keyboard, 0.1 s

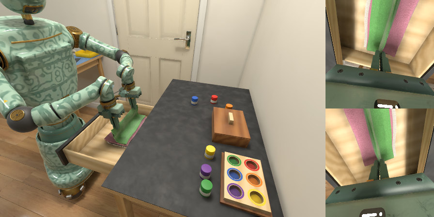R -222 509 591, 11 99 -4, 95 -11 -30, 4. L -162 510 763, 12 99 -3, -95 12 30, 4. Base. Camera 1298, 1 56 83, 100 -1 0

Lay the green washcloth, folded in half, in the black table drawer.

R> a3 f3 w1 x4 L> a3 f3 w1 l1 x4
